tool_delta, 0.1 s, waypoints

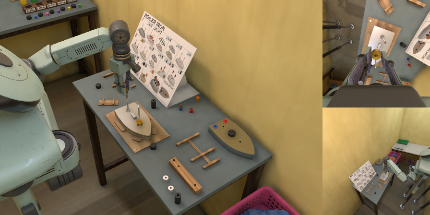R -142 831 1045, 0 100 0, 64 0 77, 25. Base. Camera 1023, 0 67 75, 100 0 0

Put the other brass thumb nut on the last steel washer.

R521525486499501476498 B500499500
